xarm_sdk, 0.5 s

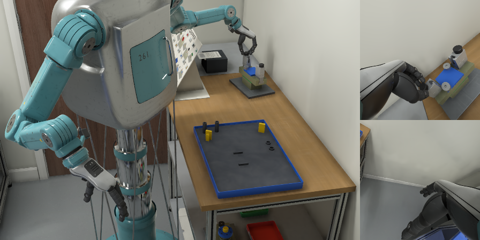R 286 -482 1094, 0 0 -100, 100 0 0, 96, tips 15 -12 123, 21 106 124, 4 106 125. L 122 783 1009, -1 0 -100, -72 -69 1, 20, tips 15 -30 124, 24 -65 125, 6 -65 125. Base. Camera 910 -1150 1888, -44 73 -52, 86 51 -1
right.set_servo_cartesian([286.3, -482.1, 1093.7, 180.0, 0.0, 90.0])
right.set_gripper_position(850)
right.move_thumb(15.0, -12.0, 123.1)
right.move_index(21.2, 105.6, 124.3)
right.move_middle(4.0, 106.3, 125.3)
left.set_servo_cartesian([121.5, 782.7, 1009.2, 179.6, 0.1, -46.2])
left.set_gripper_position(176)
left.move_thumb(15.5, -30.0, 124.2)
left.move_index(24.0, -65.1, 125.2)
left.move_middle(5.9, -64.7, 125.1)
base.move(0.0, 0.0, 0.0)

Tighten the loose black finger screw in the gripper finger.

right.set_servo_cartesian([286.7, -482.1, 1093.3, 180.0, 0.0, 90.0])
left.set_servo_cartesian([123.3, 783.8, 1009.4, 180.0, -0.1, 13.9])
left.set_gripper_position(222)
left.move_thumb(15.9, -27.5, 124.2)
left.move_index(24.0, -67.2, 125.2)
left.move_middle(5.9, -66.5, 124.9)
